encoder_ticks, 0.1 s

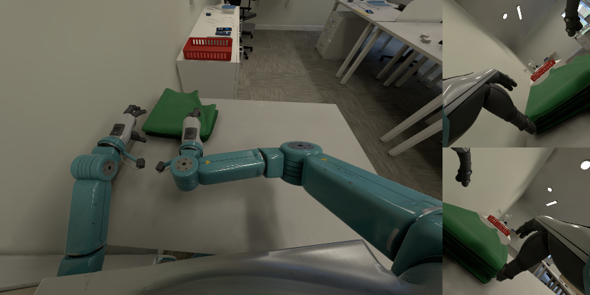R joints 64 1 -91 97 -26 -103 89, 535 49 127, 68 -9 -73, 72 -9 68, 91, tips 15 -6 125, 21 100 125, 4 99 125. L joints 10 13 0 121 15 -40 1, 569 243 127, 68 -9 -73, -72 9 -68, 92, tips 15 7 125, 21 -100 126, 4 -100 126. Torso joints 258. Base. Head -6 54. Camera 160 -7 522, 58 -6 -81, -10 -100 0
2778,2063,1018,3151,1754,881,3064,91,15,-6,125,21,100,125,4,99,125,2159,2199,2051,3421,2218,1596,2054,92,15,7,125,21,-100,126,4,-100,126,258,0,0,2048,1983,2666

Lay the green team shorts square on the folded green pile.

2785,2069,1026,3172,1758,870,3051,95,15,-8,125,21,103,125,4,103,125,2166,2195,2051,3438,2212,1573,2058,96,15,9,124,21,-103,126,5,-104,126,258,0,0,2048,1983,2666
